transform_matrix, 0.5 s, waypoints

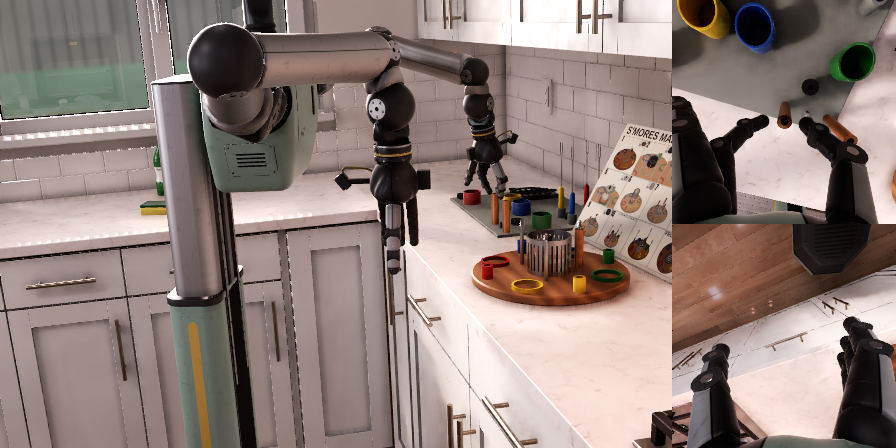R 338 -357 193, 0 0 -100, 0 100 0, 126, tips 0 -75 145, 23 74 147, 0 74 147, -23 74 147. L 524 462 98, 15 12 -98, 49 -87 -3, 34, tips 0 27 145, 23 -101 131, 0 -25 146, -23 -99 132. Base. Camera 448 -1605 573, -16 95 -26, 99 15 -7
right matrix: -1.000 0.001 -0.002 0.338 0.001 1.000 -0.001 -0.357 0.002 -0.001 -1.000 0.193; gripper: 0.126; thumb: 0.000 -0.075 0.145; index: 0.023 0.074 0.147; middle: 0.000 0.074 0.147; ring: -0.023 0.074 0.147
left matrix: 0.861 0.486 0.154 0.524 0.471 -0.874 0.122 0.462 0.193 -0.032 -0.981 0.098; gripper: 0.034; thumb: 0.000 0.027 0.145; index: 0.023 -0.101 0.131; middle: 0.000 -0.025 0.146; ring: -0.023 -0.099 0.132
base: 0.000 0.000 0.000

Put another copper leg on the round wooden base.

right matrix: -1.000 0.001 -0.003 0.338 0.001 1.000 -0.001 -0.357 0.003 -0.001 -1.000 0.193
left matrix: 0.860 0.485 0.156 0.525 0.471 -0.874 0.120 0.462 0.195 -0.030 -0.980 0.093; gripper: 0.032; thumb: 0.000 0.025 0.145; index: 0.023 -0.103 0.128; middle: 0.000 -0.024 0.146; ring: -0.023 -0.102 0.129
